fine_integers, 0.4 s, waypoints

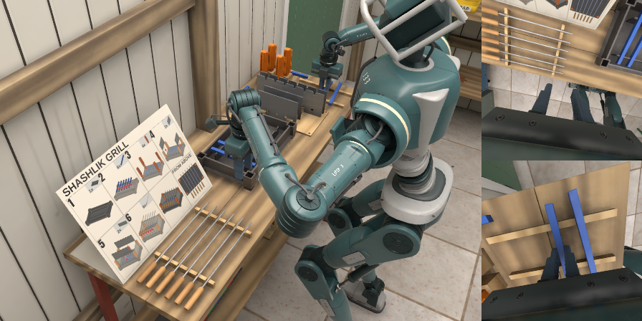R 385 -385 27, 0 0 -100, -100 -2 0, 12. L 312 363 222, 0 0 -100, 2 -100 0, 37. Base. Camera -136 1127 1041, 38 -64 -67, -86 -52 0
38495,-38453,2657,-22424,22000,85,1182,31231,36255,22176,31414,297,15,3750,0,0,0

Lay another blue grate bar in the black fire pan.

38501,-38453,3957,-22421,21994,78,45,31234,36255,22178,31413,297,16,3750,-9,1,0
